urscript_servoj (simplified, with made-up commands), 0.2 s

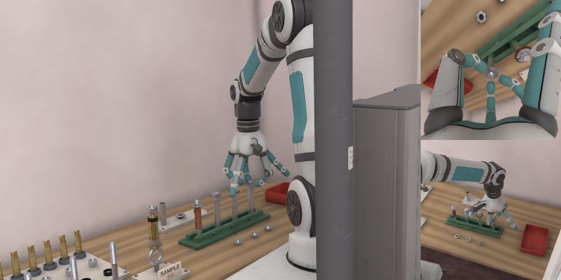R joints 35 7 115 0 58 -31, 425 -256 919, 0 0 -100, 100 -7 0, 32, tips 0 -24 133, 110 -35 132, 14 19 133, -14 19 133, -110 -36 131. Torso joints 538. Camera -417 850 1337, 65 -73 -20, -76 -65 -5
servoj([0.6115, 0.1178, 2.0069, -0.0017, 1.0135, -0.5382])
rq_move(204)
set_thumb([0.000, -0.024, 0.133])
set_index([0.110, -0.035, 0.132])
set_middle([0.014, 0.019, 0.133])
set_ring([-0.014, 0.019, 0.133])
set_little([-0.110, -0.036, 0.131])
set_torso([0.538])

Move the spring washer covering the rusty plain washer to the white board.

rq_move(203)
set_thumb([0.000, -0.025, 0.133])
set_index([0.113, -0.036, 0.129])
set_middle([0.014, 0.020, 0.133])
set_little([-0.112, -0.037, 0.130])
